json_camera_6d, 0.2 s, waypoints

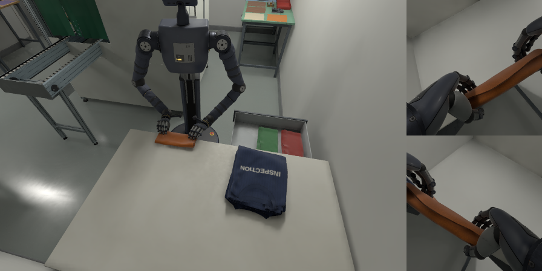R -245 -9 1277, 4 95 -31, 1 -31 -95, 52, tips 15 11 124, 21 78 125, 4 79 125, -12 80 122, -27 83 109. L -74 19 1251, -43 87 -24, 20 34 92, 48, tips 15 -15 124, 21 -78 125, 4 -79 125, -12 -79 121, -27 -82 111. Base. Camera 1767, -1 -66 -75
{"right": {"position": [-0.245, -0.009, 1.277], "rotation": [0.999, -0.034, 0.018, 0.007, -0.312, -0.950], "gripper": 0.052, "thumb": [0.015, 0.011, 0.124], "index": [0.021, 0.078, 0.125], "middle": [0.004, 0.079, 0.125], "ring": [-0.012, 0.080, 0.122], "little": [-0.027, 0.083, 0.109]}, "left": {"position": [-0.074, 0.019, 1.251], "rotation": [-0.883, -0.345, 0.318, 0.196, 0.345, 0.918], "gripper": 0.048, "thumb": [0.015, -0.015, 0.124], "index": [0.021, -0.078, 0.125], "middle": [0.004, -0.079, 0.125], "ring": [-0.012, -0.079, 0.121], "little": [-0.027, -0.082, 0.111]}, "base": [0.000, 0.000, 0.000]}

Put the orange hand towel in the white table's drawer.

{"right": {"position": [-0.245, -0.014, 1.274], "rotation": [0.999, -0.034, 0.018, 0.007, -0.300, -0.954], "gripper": 0.038, "thumb": [0.015, 0.019, 0.124], "index": [0.021, 0.070, 0.125], "middle": [0.004, 0.071, 0.125], "ring": [-0.012, 0.072, 0.122], "little": [-0.027, 0.074, 0.109]}, "left": {"position": [-0.075, 0.014, 1.248], "rotation": [-0.885, -0.343, 0.314, 0.198, 0.334, 0.922], "gripper": 0.035, "thumb": [0.015, -0.022, 0.124], "index": [0.021, -0.070, 0.125], "middle": [0.004, -0.071, 0.125], "ring": [-0.012, -0.071, 0.122], "little": [-0.028, -0.090, 0.109]}, "base": [0.000, 0.000, 0.000]}
